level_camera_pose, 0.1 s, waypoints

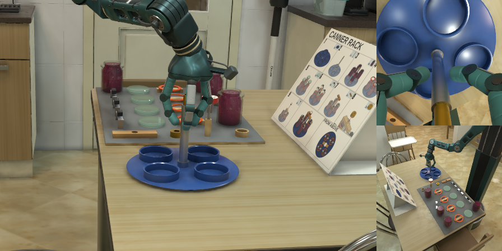R 15 396 1290, -4 100 -3, -81 -6 -59, 28, tips 0 -22 152, 20 12 152, -19 11 152. Base. Camera 509, 2 30 95, 100 -5 0
R504599572496600497419494441028t500500500i500500500m500500500 B500500500

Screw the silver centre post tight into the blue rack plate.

R504599572500600494495494400030i501500500
